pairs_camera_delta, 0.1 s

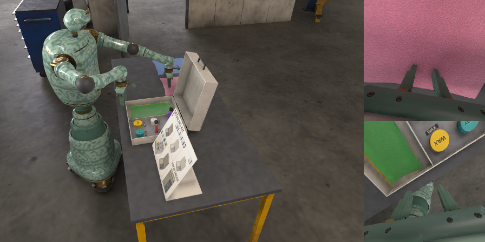R -380 -130 1771, -2 79 62, -9 61 -79, 54. L -106 -303 2255, -1 79 61, 19 60 -77, 35. Base. Camera 1160, 1 -79 -61

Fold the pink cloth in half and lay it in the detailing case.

R: position x=+1 y=+0 z=+0 | L: position x=+0 y=+3 z=+1 rotation rx=-0.1 ry=-0.2 rz=-0.2 grip=-1 | base forward=+0 left=+0 turn_left=+0.0
